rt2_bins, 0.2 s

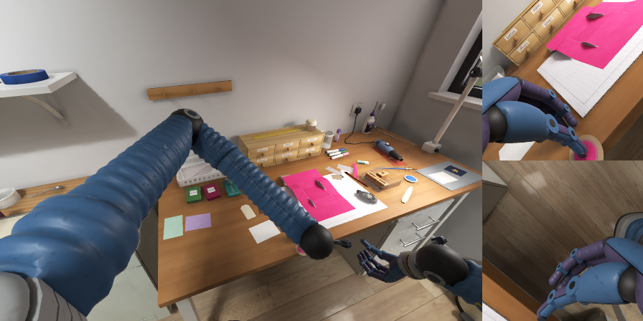R 619 -167 36, 65 64 -41, -29 -29 -91, 29, tips 15 19 144, 23 63 142, 6 63 142, -10 64 137. L 567 40 18, 16 -2 -99, -84 -53 -12, 21, tips 15 -23 144, 23 -59 142, 6 -59 142, -10 -60 138. Camera 95 37 676, 73 37 -57, 44 -90 -2

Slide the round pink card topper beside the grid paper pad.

0 128 128 128 128 128 128 192 128 128 128 128 128 128 128 128 128 128 128 128 130 130 139 128 128 128 208 128 128 128 128 128 128 128 128 128 128 128 128
